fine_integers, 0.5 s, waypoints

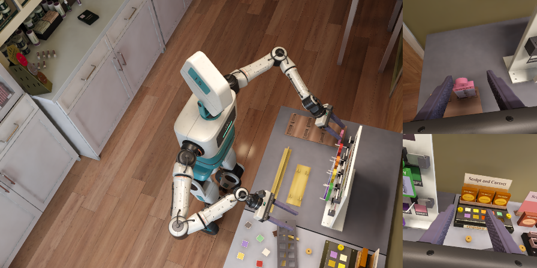R 579 -265 279, 91 7 -40, 8 -100 0, 63. L 631 356 141, 72 4 -69, 6 -100 0, 70. Base. Camera 669 -855 1897, -35 43 -83, 88 45 -13
57880,-26485,27906,-25997,-1027,-16928,6273,63142,35638,14130,-28716,-827,-12194,6975,0,0,0

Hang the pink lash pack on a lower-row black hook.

58591,-23736,27864,-25786,-1574,-16772,6273,60933,38494,14061,-28533,-1553,-12000,6975,530,-1,-214
